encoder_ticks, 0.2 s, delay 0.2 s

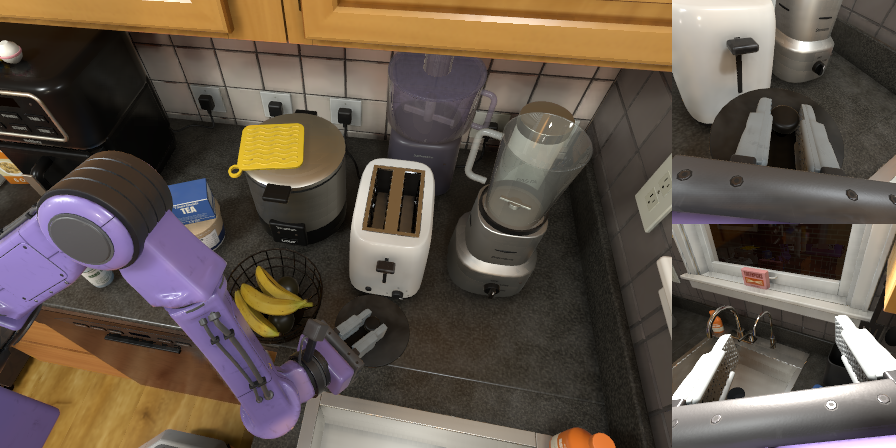R joints 148 96 73 113 93 61 -31, 500 -378 512, 87 45 -20, 48 -86 16, 94. L joints 132 14 10 115 29 88 129, 551 385 145, 57 76 -32, 80 -60 0, 26. Torso joints 840. Camera 568 117 815, -14 56 -81, 98 19 -4
3736,3145,2883,3332,3101,2740,1701,94,3551,2207,2165,3362,2373,3054,3513,26,840

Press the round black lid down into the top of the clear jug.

3737,3144,2884,3331,3101,2741,1701,94,3773,2246,2187,3407,2454,2976,3353,0,840
